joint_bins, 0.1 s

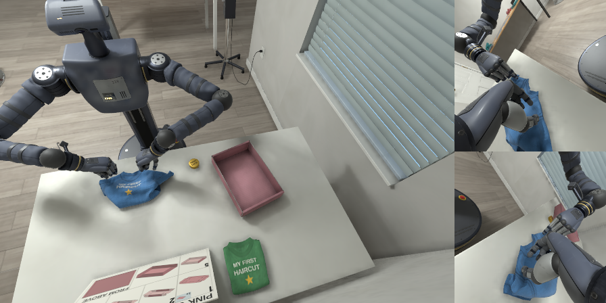R joints 73 50 -77 115 99 -59 -49, 443 -81 824, 20 8 -98, -24 97 3, 11, tips 15 28 124, 15 65 125, 7 43 74, -10 41 66, -22 39 59. L joints 77 50 -82 114 102 -56 -51, 450 86 821, 20 -7 -98, 25 97 -2, 11, tips 15 -29 125, 15 -66 125, 7 -44 74, -10 -40 66, -22 -39 59. Torso joints 554. Base. Camera 955 269 1677, -50 18 -85, 27 96 5

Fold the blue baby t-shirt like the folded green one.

128 128 128 128 128 128 128 30 128 128 128 128 128 128 128 128 128 128 128 128 128 128 128 128 128 128 129 128 128 129 30 128 128 128 128 128 128 128 128 128 128 128 128 128 128 128 128 128 128 128
